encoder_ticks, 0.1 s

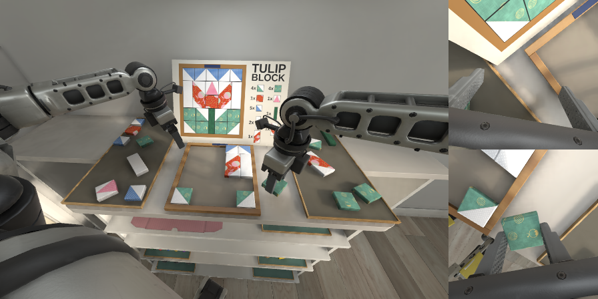R joints 99 6 -101 90 -81 79 7, 402 47 69, 0 0 -100, 97 -25 0, 48. L joints 67 82 -67 104 88 -80 -4, 420 413 72, 18 -9 -98, -43 -91 0, 108. Torso joints 332. Base. Head 29 42. Camera 113 41 412, 65 36 -67, 48 -87 0
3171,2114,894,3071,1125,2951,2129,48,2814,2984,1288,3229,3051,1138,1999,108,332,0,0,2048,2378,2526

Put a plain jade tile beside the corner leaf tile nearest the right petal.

3177,2062,895,3064,1132,2945,2316,36,2797,3024,1297,3147,3063,1153,1999,108,332,0,0,2048,2377,2526
